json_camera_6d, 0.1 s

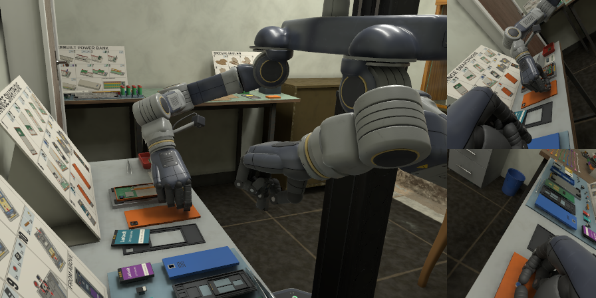R -90 135 814, 10 93 35, 37 29 -88, 0, tips 17 37 106, 19 55 108, 7 44 69, -10 40 62, -21 39 56. L 58 82 552, -26 81 52, 62 55 -56, 0, tips 21 -44 80, 17 -48 124, 6 -44 75, -10 -40 66, -22 -39 60. Base. Camera 380, 3 -95 -30
{"right": {"position": [-0.090, 0.135, 0.814], "rotation": [0.924, -0.215, 0.316, 0.369, 0.293, -0.882], "gripper": 0.000, "thumb": [0.017, 0.037, 0.106], "index": [0.019, 0.055, 0.108], "middle": [0.007, 0.044, 0.069], "ring": [-0.010, 0.040, 0.062], "little": [-0.021, 0.039, 0.056]}, "left": {"position": [0.058, 0.082, 0.552], "rotation": [0.744, -0.173, 0.645, 0.615, 0.554, -0.561], "gripper": 0.000, "thumb": [0.021, -0.044, 0.080], "index": [0.017, -0.048, 0.124], "middle": [0.006, -0.044, 0.075], "ring": [-0.010, -0.040, 0.066], "little": [-0.022, -0.039, 0.060]}, "base": [0.000, 0.000, 0.000]}

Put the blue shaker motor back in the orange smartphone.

{"right": {"position": [-0.089, 0.129, 0.813], "rotation": [0.924, -0.215, 0.316, 0.369, 0.292, -0.882], "gripper": 0.000, "thumb": [0.018, 0.040, 0.104], "index": [0.019, 0.053, 0.106], "middle": [0.007, 0.044, 0.067], "ring": [-0.010, 0.041, 0.060], "little": [-0.021, 0.040, 0.054]}, "left": {"position": [0.058, 0.082, 0.551], "rotation": [0.744, -0.173, 0.645, 0.615, 0.554, -0.561], "gripper": 0.000, "thumb": [0.021, -0.044, 0.081], "index": [0.017, -0.048, 0.124], "middle": [0.006, -0.044, 0.075], "ring": [-0.010, -0.039, 0.067], "little": [-0.023, -0.038, 0.060]}, "base": [0.000, 0.000, 0.000]}
